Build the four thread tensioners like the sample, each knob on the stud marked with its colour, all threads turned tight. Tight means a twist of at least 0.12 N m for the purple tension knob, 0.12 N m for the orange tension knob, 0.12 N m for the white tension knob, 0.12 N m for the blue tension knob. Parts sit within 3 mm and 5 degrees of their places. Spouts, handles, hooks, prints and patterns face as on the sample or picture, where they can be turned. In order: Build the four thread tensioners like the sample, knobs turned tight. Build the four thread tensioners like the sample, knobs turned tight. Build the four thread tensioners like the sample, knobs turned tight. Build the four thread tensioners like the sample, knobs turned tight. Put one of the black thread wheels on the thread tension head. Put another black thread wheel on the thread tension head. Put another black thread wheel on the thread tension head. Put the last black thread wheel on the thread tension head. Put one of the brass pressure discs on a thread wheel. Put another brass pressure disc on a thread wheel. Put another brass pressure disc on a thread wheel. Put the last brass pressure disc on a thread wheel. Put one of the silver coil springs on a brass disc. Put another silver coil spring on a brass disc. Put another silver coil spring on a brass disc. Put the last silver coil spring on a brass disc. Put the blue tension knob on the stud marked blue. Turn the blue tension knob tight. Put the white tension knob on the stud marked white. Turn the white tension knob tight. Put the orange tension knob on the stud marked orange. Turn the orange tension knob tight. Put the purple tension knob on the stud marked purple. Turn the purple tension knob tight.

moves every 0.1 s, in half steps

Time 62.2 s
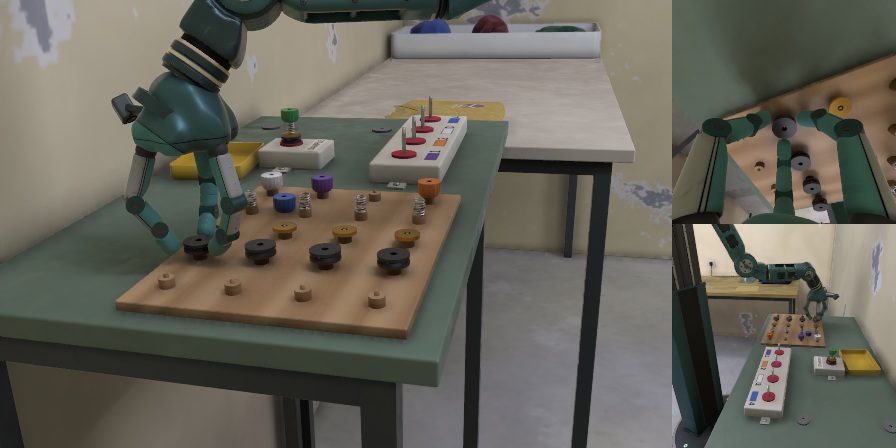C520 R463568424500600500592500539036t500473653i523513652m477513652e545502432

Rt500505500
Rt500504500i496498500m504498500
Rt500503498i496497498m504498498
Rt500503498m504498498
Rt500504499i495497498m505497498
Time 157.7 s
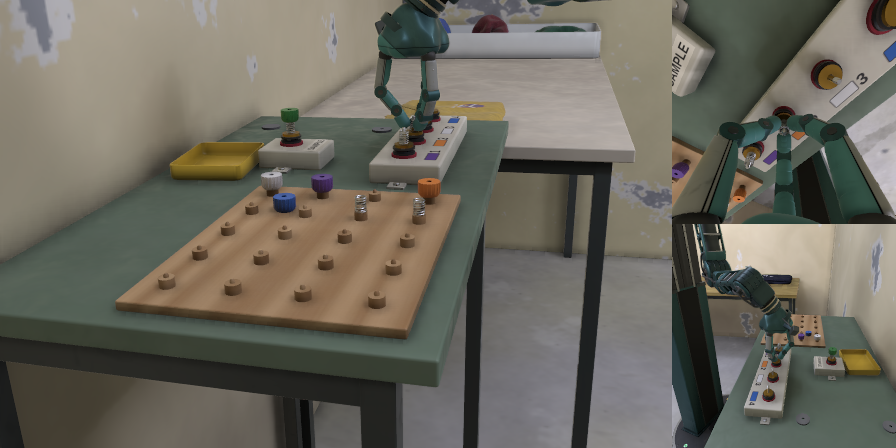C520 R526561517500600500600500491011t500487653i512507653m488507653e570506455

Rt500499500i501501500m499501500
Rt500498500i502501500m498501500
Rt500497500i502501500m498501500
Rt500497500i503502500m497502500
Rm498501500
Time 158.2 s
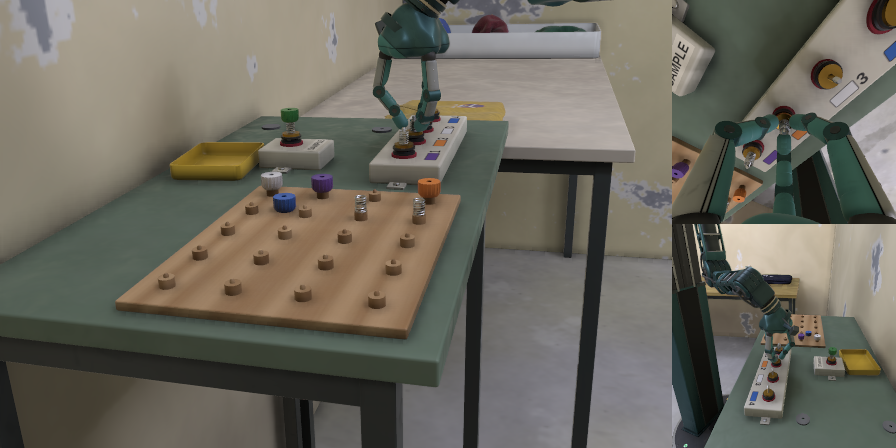C520 R526561517500600500600500491017t500483653i515508653m485509653e570506454

hold
Rt500499500
Ri500500499
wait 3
R500490500
R499478499
R497464489
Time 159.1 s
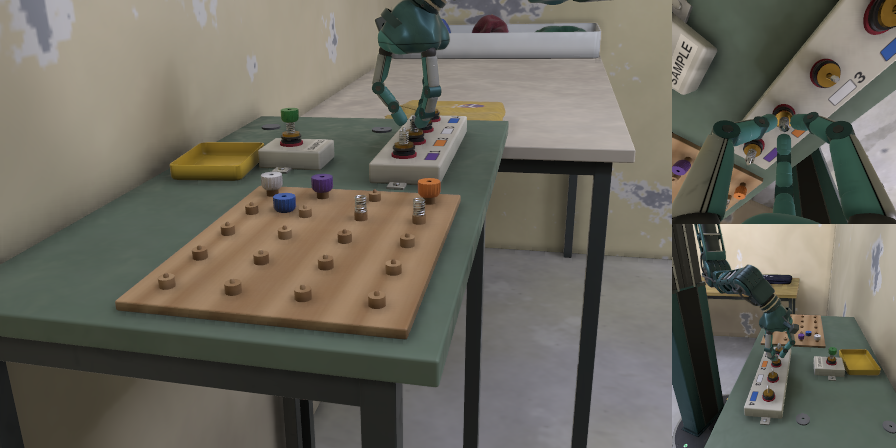C520 R526559516500600500600500491019t500482653i515509652m484509653e570506454

R492456473500496500500
R485462451500494500500
R479472432500494500500
R474486413500494500500
R469496404499492501500
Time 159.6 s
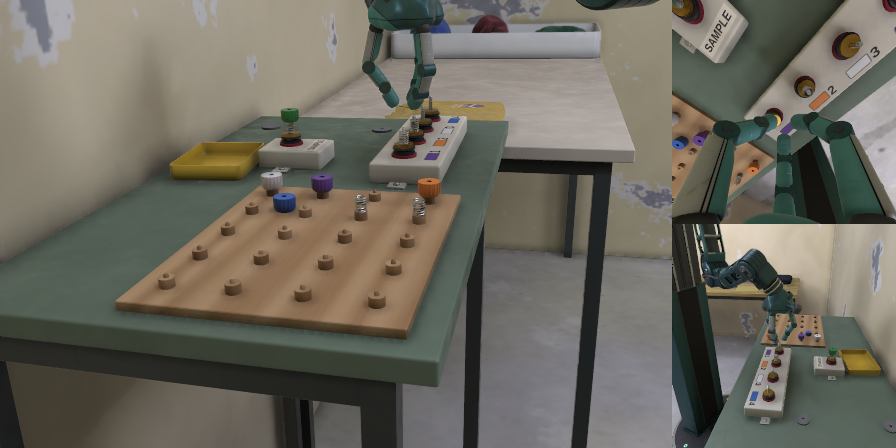C520 R522550502500600501600500495019t500482653i516509652m484509653e572508446

R468500399497492500500
R468500399499494499500
R469500398500494500500
R470500399499492501500
R470500399499492501500
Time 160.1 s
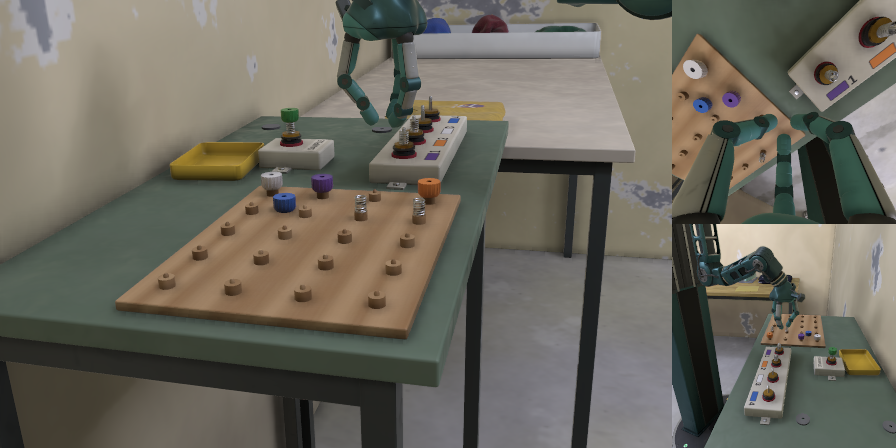C520 R514550478500600501600500501019t500482653i516509652m484509653e579509434

R469502401499492501500
R471512408499494501500
R474524419499494501500
R479538434500492500500
R485548451499492499500
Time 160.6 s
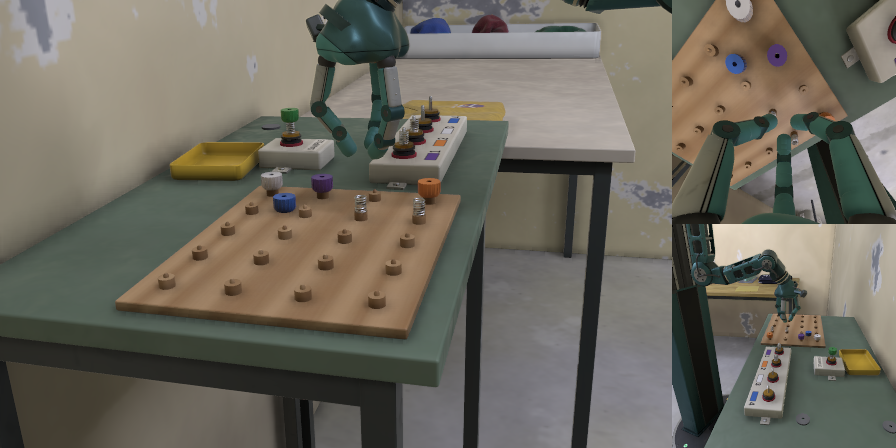C520 R506555453500600501600500509019t500482653i516509652m484509653e584509432

R492544468497494500500
R495530482499496501500
R497516492
R499508499
hold
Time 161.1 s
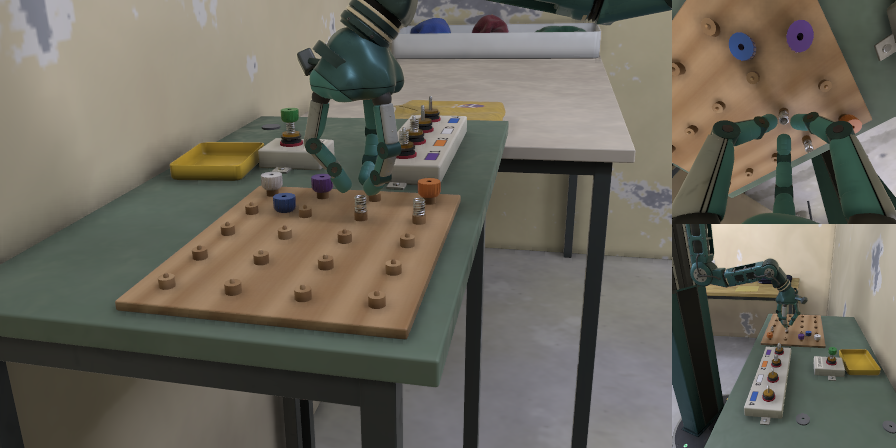C520 R504562448500600500599500512019t500482653i516509652m484509653e585509432

hold
hold
R500514500
R500528500
R500528500
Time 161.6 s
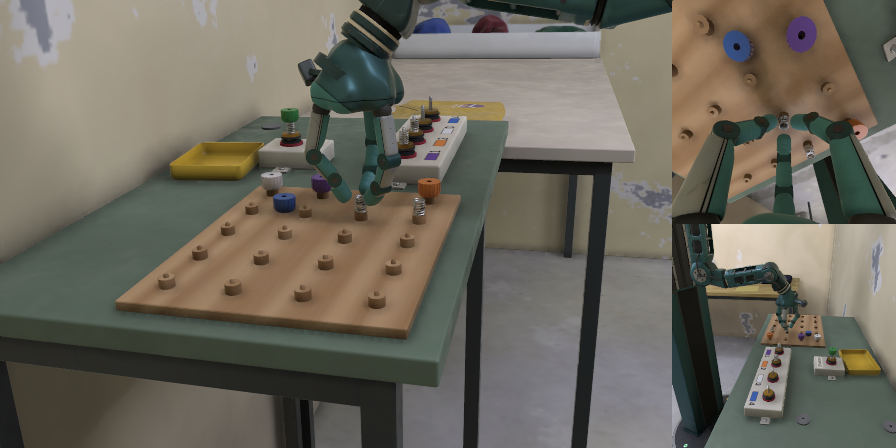C520 R504566448500600500599500512019t500482653i516509652m484509653e585509432

R500518500
R500508500
hold
hold
R500500500t500503500i498499500m503498500
Rt500505500i496498500m505497500
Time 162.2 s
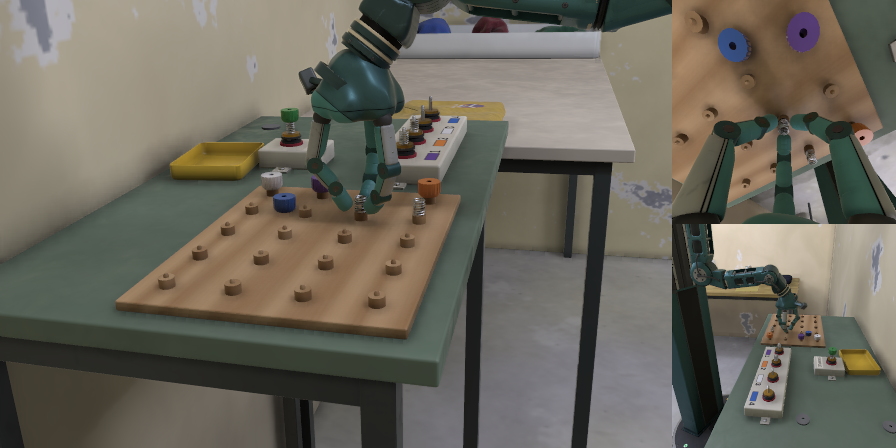C520 R504568448500600500599500512017t500483653i515509652m486508653e585509432

Rt500505500
Rt500501500i499500500m502499499
Rt500503498i496498498m505497497
hold
Rt500504498
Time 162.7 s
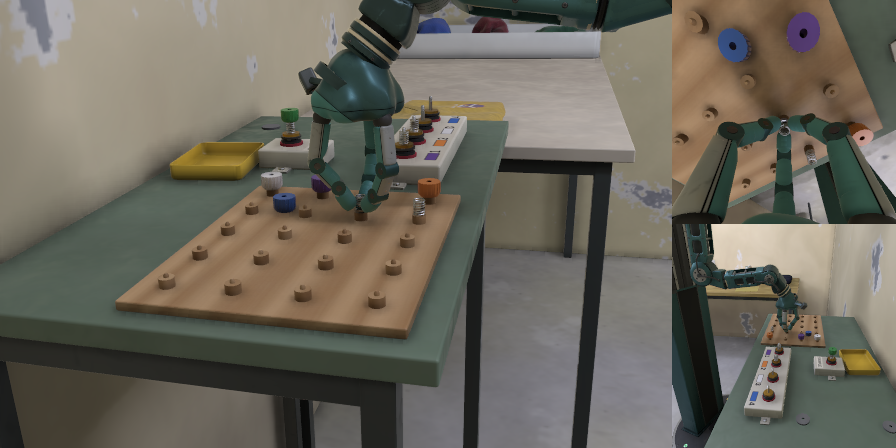C520 R504568448500600500599500512010t500487652i512507652m489506652e585509432

Rt500503499i496498498
hold
hold
R500492500
R500484503
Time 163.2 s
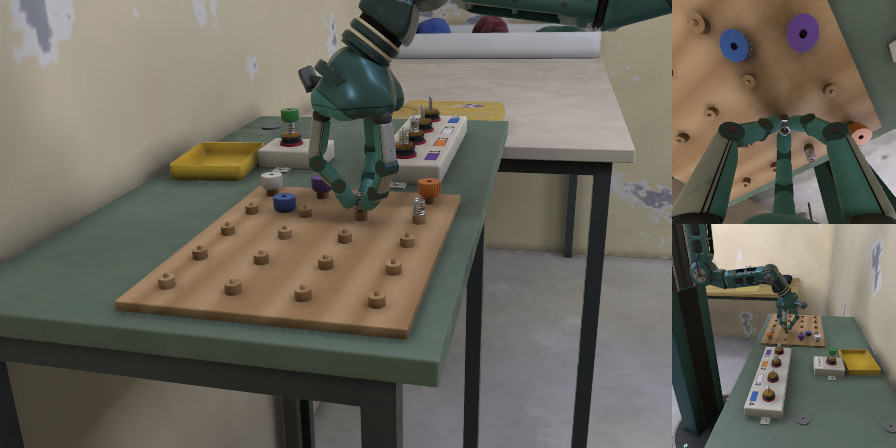C520 R504566448500600500599500512010t500487652i512507652m489506652e585509432

R505468513
R508452527500502500500
R515446546500504500500
R518448566500506500500
R525458582500506500500
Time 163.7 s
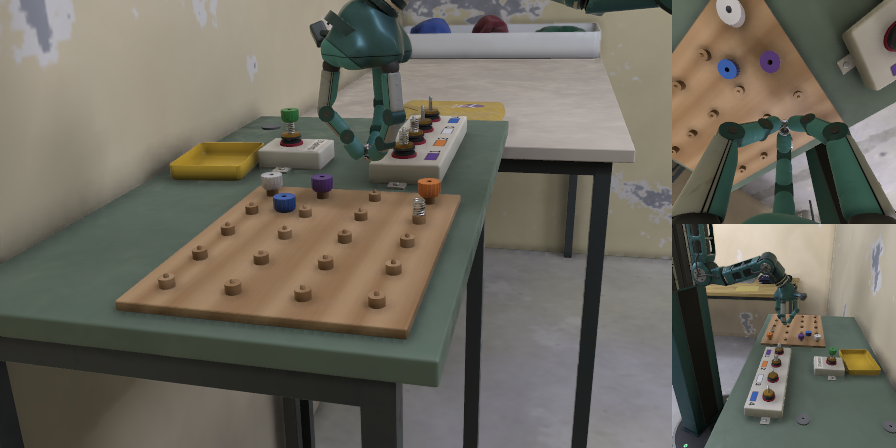C520 R507555457500600500600500509010t500487652i512507652m489506652e584509432

R528470594500506500500
R530484598
R530496598501504499500
R530500598501506499500
R530500598501506499500
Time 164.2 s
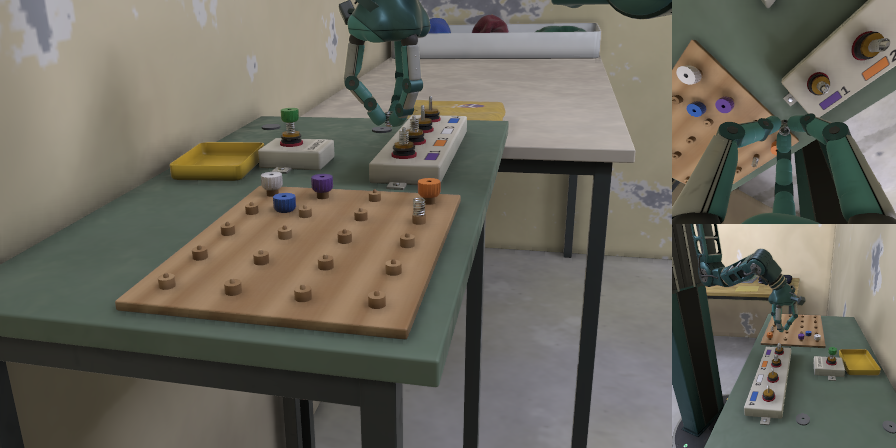C520 R516551485499600500600501504010t500487652i512507652m489506652e577509436

R530500598501506499500
R530500598501506499500
R530500598501506499500
R531500599500506500500
R530500598500504500500
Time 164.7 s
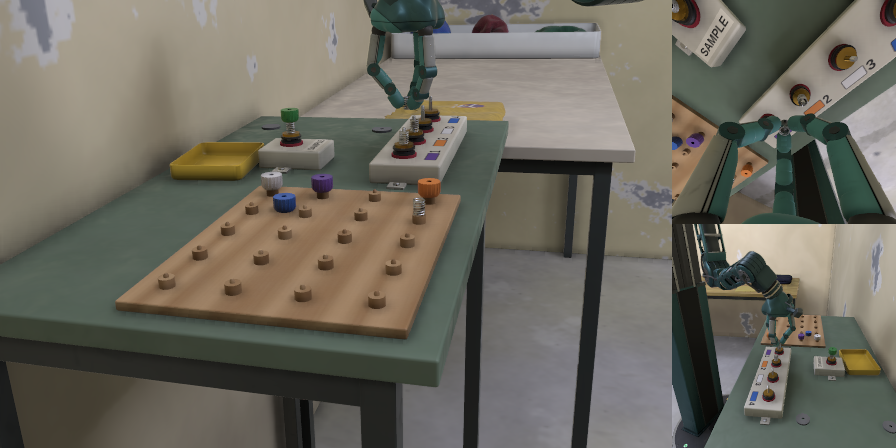C520 R524551511499600499600501499010t500487652i512507652m489506652e571507451

R528500597501504499500
R526500589501506499500
R525500580501506499500
R520506561500506500500
R515512546501506501500
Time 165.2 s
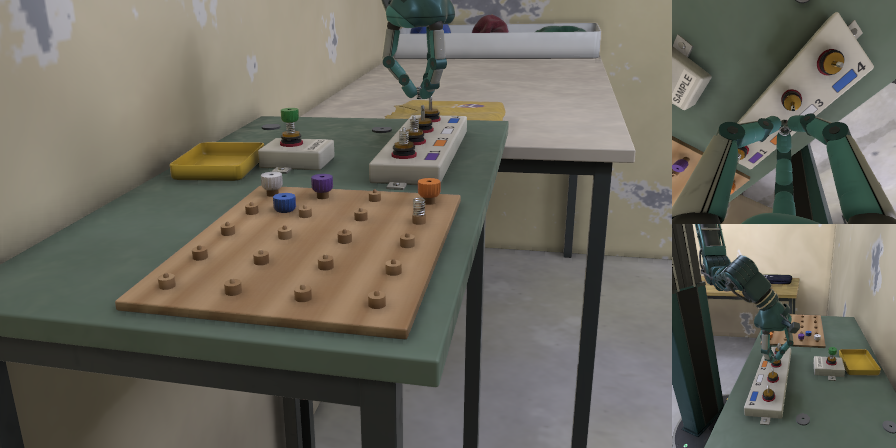C520 R531553532500600499600500494010t500487652i512507652m489506652e568502468

R510512531
R504510517501504499500
R502506507
hold
hold
hold
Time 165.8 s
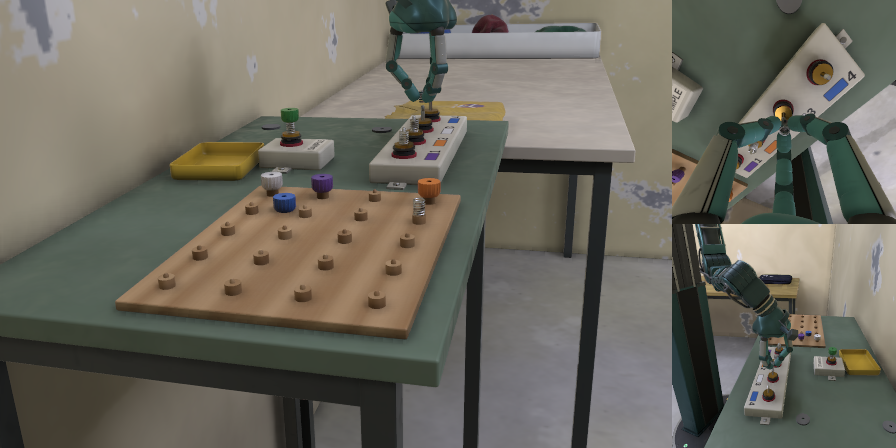C520 R532554535500600500600500492010t500487652i512507652m489506652e568500471

R499502499
R499506499
R499508499
R500508500
R500510500
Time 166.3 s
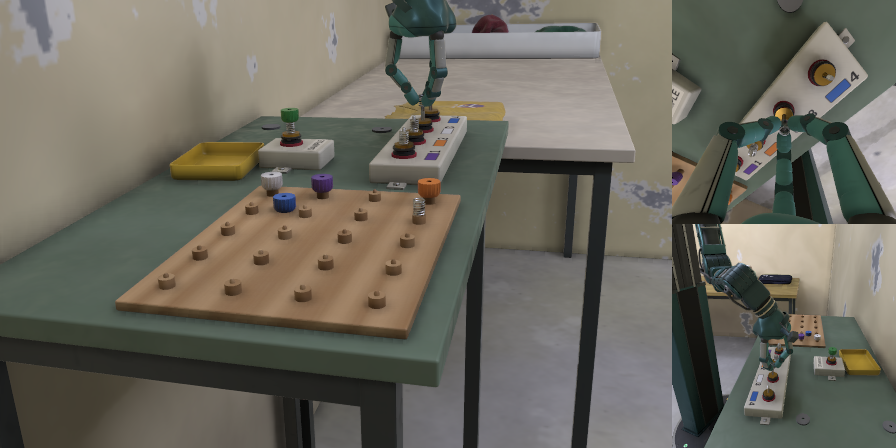C520 R532556535500600500600500492010t500487652i512507652m489506652e568500471

R500512500
R500516500
R500518500
R500518500
R500512500t500502499i497498499m503499499
